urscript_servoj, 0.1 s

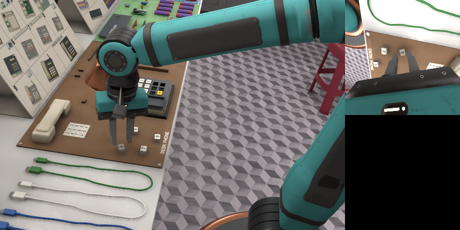R joints -15 -16 127 0 69 62, 454 107 40, 0 -1 -100, 73 69 -1, 26. Camera 49 745 635, 33 -75 -57, -89 -45 8
servoj([-0.2678, -0.2809, 2.2208, -0.0049, 1.2043, 1.0834])
rq_move(195)

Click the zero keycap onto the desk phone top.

servoj([-0.2675, -0.2720, 2.2387, -0.0048, 1.1778, 1.0836])
